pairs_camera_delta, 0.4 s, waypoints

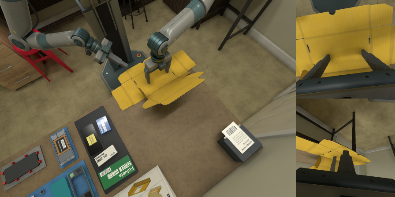R -136 -196 809, 75 40 52, 29 -91 28, 0. L 56 -131 799, 6 35 93, 84 -52 15, 117. Base. Camera 718, -6 -35 -93

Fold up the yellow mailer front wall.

R: position x=+39 y=-12 z=+52 rotation rx=+1.9 ry=+8.6 rz=+20.4 | L: position x=+1 y=+1 z=+10 rotation rx=+0.2 ry=+0.2 rz=-0.1 grip=+1 | base forward=+0 left=+0 turn_left=+0.0
